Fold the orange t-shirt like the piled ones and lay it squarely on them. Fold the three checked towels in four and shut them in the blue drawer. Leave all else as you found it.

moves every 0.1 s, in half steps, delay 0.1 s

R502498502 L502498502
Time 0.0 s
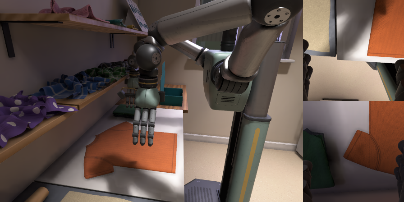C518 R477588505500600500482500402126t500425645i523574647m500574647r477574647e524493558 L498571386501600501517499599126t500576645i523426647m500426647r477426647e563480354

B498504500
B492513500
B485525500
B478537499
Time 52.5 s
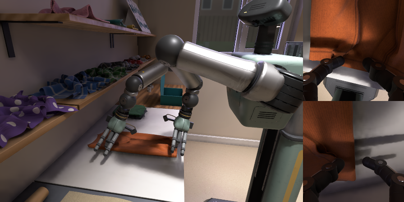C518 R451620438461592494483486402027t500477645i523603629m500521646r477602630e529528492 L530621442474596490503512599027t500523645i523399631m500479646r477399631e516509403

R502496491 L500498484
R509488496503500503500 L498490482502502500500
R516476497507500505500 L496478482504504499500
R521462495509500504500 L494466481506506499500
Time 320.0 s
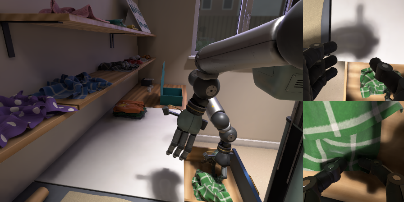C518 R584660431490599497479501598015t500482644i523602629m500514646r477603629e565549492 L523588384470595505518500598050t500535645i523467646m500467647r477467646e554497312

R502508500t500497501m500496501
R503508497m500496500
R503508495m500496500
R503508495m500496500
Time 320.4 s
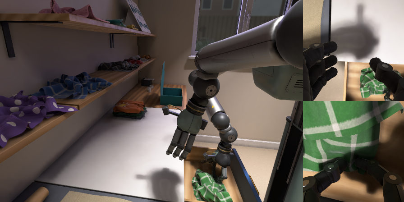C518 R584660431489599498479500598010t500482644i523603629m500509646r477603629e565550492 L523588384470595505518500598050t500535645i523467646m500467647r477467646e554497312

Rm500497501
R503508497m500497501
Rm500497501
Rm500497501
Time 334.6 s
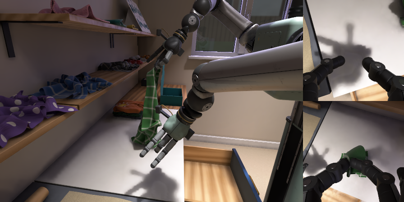C518 R506531452440579486476499597000t500485643i523589640m500501646r477578645e581450525 L510591390456586525550500586026t500523645i523397629m500479647r477400631e563504304

R505540476501490494500 L493498495498494498500
R503540475499492496500 L493496497500494498500
R502538473501494496500e474514473 L495498497500494498500
R502538471501496496500e474512467 L495498497500494498500
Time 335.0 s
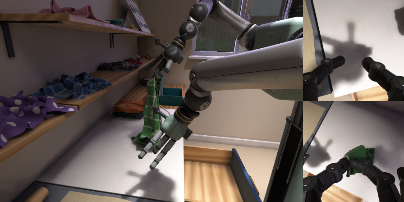C518 R506540446445582482468500595000t500485643i523589640m500501646r477578645e576454522 L508590388456587523546500589026t500523645i523397629m500479647r477400631e562504304

R501538469501496496500 L495498497498494498500
R502538473501496496500 L493498497498494498500
R504538481502496498500 L492498500500494498500
R505538487502496498500 L492498502500492498500
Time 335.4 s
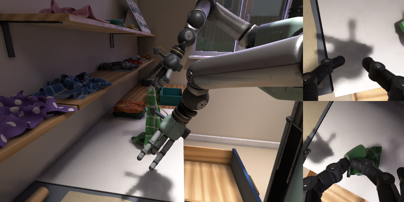C518 R506549439449584481465500594000t500485643i523589640m500501646r477578645e571457515 L506590387456588520542500591026t500523645i523397629m500479647r477400631e560504306

R509538496499496496500 L493500504498492498500
R511538506500496498500 L492502508498492498500
R516540519500496498500 L489504515499492496500e471492527
R518538527500496498500 L489508517499492496500
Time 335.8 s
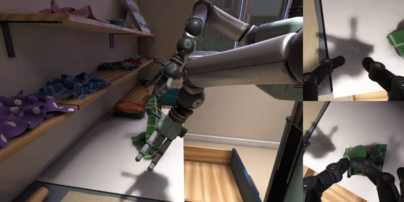C518 R507558438451585480463500593000t500485643i523589640m500501645r477578645e567462514 L504591388457589517536500593026t500523645i523397629m500479647r477400631e557503309

R517536531500496500500 L489510517497494497500
R515534531502496500500 L491510516497494497500
R513532532502498498500 L491508514500494498500
R516532533 L491510514500494498500
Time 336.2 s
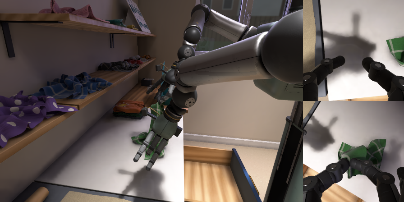C518 R510566444452586480460500592000t500485643i523589640m500501645r477578645e567466519 L501593391459590513531500595026t500523645i523397629m500479647r477400631e551502315

R514530536 L493510516500496498500
R512530536500498500500 L493510516500496498500
R510526537m500459464e508514527 L495510515500496498500
R510520535 L495508513500496498500
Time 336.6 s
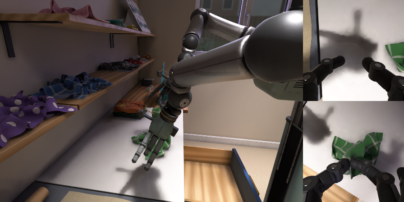C518 R513573451454586479459500591000t500486643i523589640m500501645r477578645e568471526 L499596394460591512528500596026t500523645i523397629m500479647r477400631e548503319

R508514527500500498500 L496506511500496500500
R506510519 L499504506
R504504509 L501500504
hold
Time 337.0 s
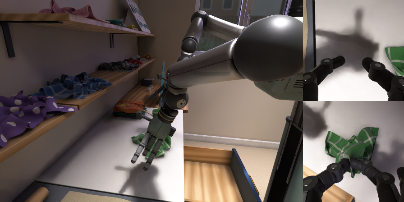C518 R514577457454587479459500591000t500486643i523589640m500501645r477578645e570473530 L498598396460591510525500597026t500523645i523397629m500479647r477400631e546504322

hold
hold
hold
hold
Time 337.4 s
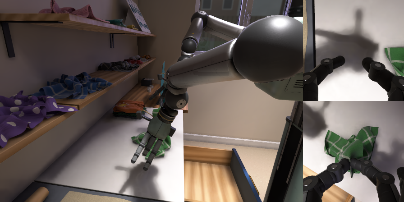C518 R514577457455587479459500591000t500487643i523589640m500501645r477578645e570473531 L497598396460591510525500597026t500523645i523397629m500479647r477400631e545504323

R502498502
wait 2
R503500503 L504502509498500498500
R503502505500498500500 L504504520
R504506509 L505508534
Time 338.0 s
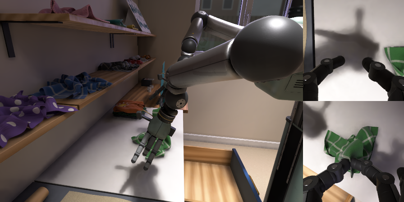C518 R514577458455587479458500591000t500487643i523589640m500501645r477578645e570473531 L498598397461592510525501597026t500523645i523397629m500479647r477400631e545504324

R503506512 L505512542500502498500
R505508513500498500500 L506514546
R505510515 L508516547500502498500
R505510515500498502500 L508520547500504498500
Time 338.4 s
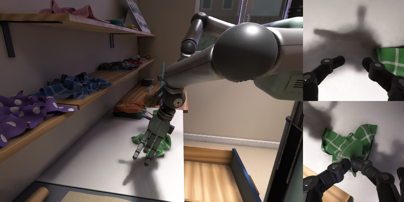C518 R515580460455587479457500590000t500487642i523589640m500501645r477578645e571474533 L498601406462592510526501597026t500523645i523397629m500479647r477400631e540506331

R506510517500498502500 L508522547
R506512517500498500500 L506524546500502498500
R506512517500498500500e507524523 L507526543500502498500
R504514520500498500500e508532529 L507528543500504498500
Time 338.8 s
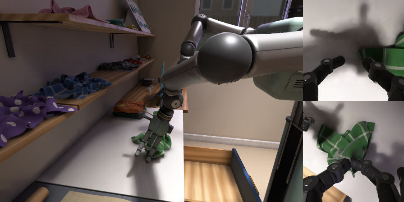C518 R516582464455587478456500590000t500487642i523589640m500501645r477578645e572476536 L499607416464593510528501596026t500523645i523397629m500479647r477400631e536509341

R505514521500498500500e510528526 L507528541499504496500
R504514520500498500500 L508528537
R506512517 L507526531500502498500
R505510513 L505522523
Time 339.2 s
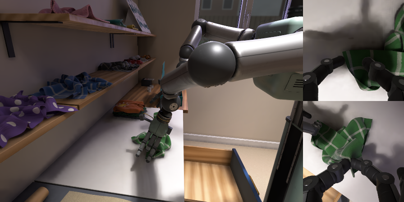C518 R516586468456587477454500589000t500487642i523589640m500501646r477578645e574481541 L500614425467594510530500595026t500523645i523397629m500479647r477400631e533514350

R504506509 L503516516500502500500
R503502503 L504508507
hold
R502498500500498500500
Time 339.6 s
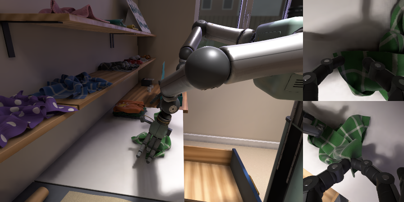C518 R516587470456587477454500589000t500487642i523589640m500501646r477578645e575483543 L501617428467594510531501595026t500523645i523397629m500479647r477400631e533516355

R502498500
hold
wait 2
R502498498 L502498498
L501498496
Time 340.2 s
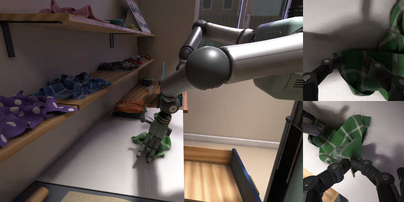C518 R516587470456587477454500589000t500487642i523589640m500501646r477578645e575483543 L501617428467594510531500595026t500523645i523397629m500479647r477400631e533516354

hold
hold
hold
L502502500
L502506500
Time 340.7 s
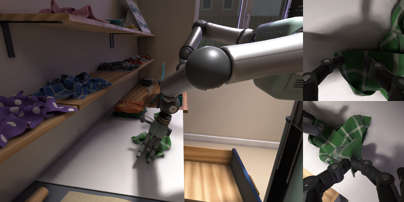C518 R516587470456587477454500589000t500487642i523589640m500501646r477578645e575483543 L501617428467594511532500595026t500523645i523397629m500479647r477400631e533516354

L502510502
L504512501
L504516499
L502516500
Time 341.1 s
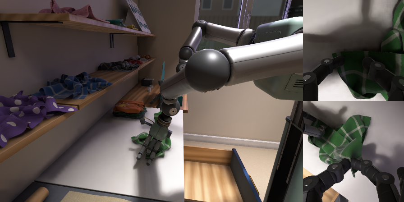C518 R516587470456587477454500589000t500487642i523589640m500501646r477578645e575483543 L501620428467594510531500595026t500523645i523397629m500479647r477400631e533518355

L502516500
L502516500
L502512500
L502506500
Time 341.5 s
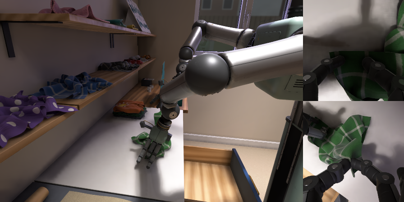C518 R516587470456587477454500589000t500487642i523589640m500501646r477578645e575483543 L501623428467594511532500595026t500523645i523397629m500479647r477400631e533520355

L502504498
Lt500501500
hold
L502504498
Lt500502501
Lm500499500
hold
Lt500498500m500503500r500498498
Lt500496500m500505500
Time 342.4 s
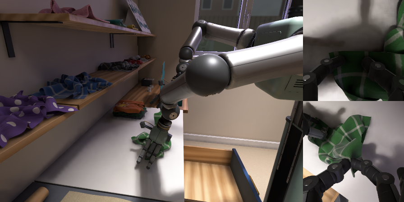C518 R516587470456587477454500589000t500487642i523589640m500501646r477578645e575483543 L501624428467594511532500595025t500522645i523397629m500479646r477400631e533520355

L502504500
Lt500496500m500505500
Lt500496500m500505500
Lm500505500
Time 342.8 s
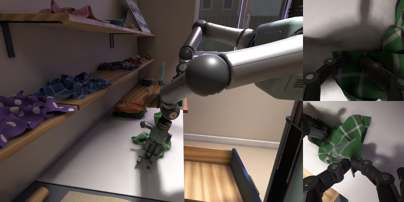C518 R516587470456587477454500589000t500487642i523589640m500501646r477578645e575483543 L501624429467594511532500595016t500519644i523397629m500484647r477400632e533520355

Lt500496501m500505500
Lm500505500
Lt500496500m500505500
Lt500495500m500505500
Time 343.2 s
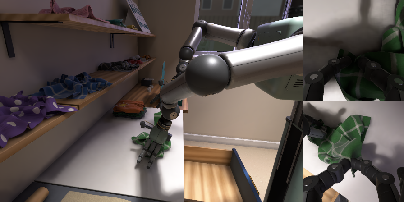C518 R516587470456587477454500589000t500487642i523589640m500501646r477578645e575483543 L501623429467594511532500595008t500515645i523397629m500490647r477400632e533520355

L501504496498500498500t500495500m500505500
Lt500496500m500505500
Lt500495500m500506500
Lt500500501m500506499
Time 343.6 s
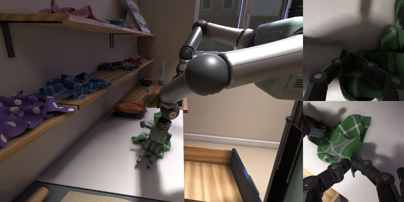C518 R516587470456587477454500589000t500487642i523589640m500501646r477578645e575483543 L501623429468594511532500595000t500512645i523397629m500494648r477400632e533520356

Lt500487494i500503502m500520489r500498499
L501506496t500475486i500506505m500536474r500501501
Lt500466478i500506505m500546460r500505504
Li500506505r500506505
Li500506505r500507505
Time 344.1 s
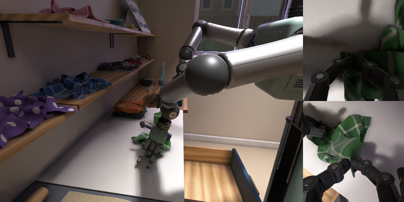C518 R516587470456587477454500589000t500487642i523589640m500501646r477578645e575483543 L501623429468594511532500595000t500511645i523402633m500496647r477401633e533520356

L503504497i500507505r500506505
Li500507504r500505504
Li500507504r500506504
L504504499i500507504r500503502
